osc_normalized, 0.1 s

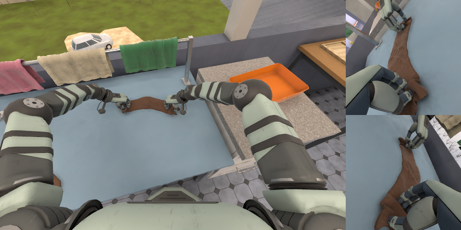R 588 9 813, 0 1 -100, 45 89 1, 25, tips 13 19 105, 17 56 106, 4 58 105, -10 55 102. L 599 271 813, 3 1 -100, -45 89 -1, 0, tips 15 -38 100, 17 -51 105, 3 -48 104, -10 -46 102. Base. Head 0 57. Camera 123 1 1478, 54 0 -84, 0 -100 0

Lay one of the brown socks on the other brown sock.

[0.003, 0.008, 0.000, 0.000, 0.000, 0.000, 0.60, 0.000, 0.009, 0.000, 0.000, -0.010, 0.000, 0.000, -0.008, 0.000, 0.000, -0.008, 0.000, 0.000, -0.009, 0.003, 0.000, 0.000, 0.000, 1.00, 0.000, 0.000, 0.000, 0.000, 0.000, 0.000, 0.002, 0.008, -0.004, 0.000, 0.010, 0.000, 0.000, 0.000, 0.000, 0.000, 0.000]
